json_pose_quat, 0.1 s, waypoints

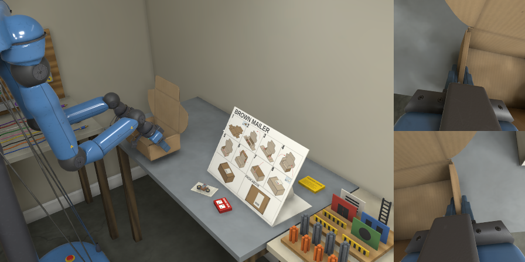R 561 -113 865, 53 1 -85, 2 -100 0, 13. L 556 116 866, 54 1 -84, 2 -100 0, 14. Base. Camera -162 -1491 1803, 48 73 -49, 82 -57 -6
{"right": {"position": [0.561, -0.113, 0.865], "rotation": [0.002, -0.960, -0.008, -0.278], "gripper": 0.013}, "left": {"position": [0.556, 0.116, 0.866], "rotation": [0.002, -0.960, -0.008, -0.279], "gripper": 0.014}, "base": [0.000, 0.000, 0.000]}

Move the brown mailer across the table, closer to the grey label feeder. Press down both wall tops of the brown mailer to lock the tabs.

{"right": {"position": [0.564, -0.112, 0.863], "rotation": [0.003, -0.963, -0.013, -0.271], "gripper": 0.008}, "left": {"position": [0.560, 0.114, 0.864], "rotation": [0.002, -0.961, -0.010, -0.275], "gripper": 0.009}, "base": [0.021, 0.001, 0.009]}
